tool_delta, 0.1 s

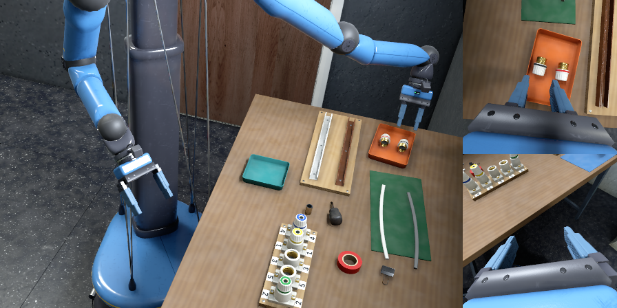R -126 1079 1111, 53 65 -55, -71 -3 -71, 94. L 663 1085 1546, -15 88 -45, -95 0 32, 43. Base. Camera 1959, 5 63 78, 100 -8 0

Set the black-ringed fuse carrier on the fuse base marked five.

R500500500 L506500507500500500500 B500500500
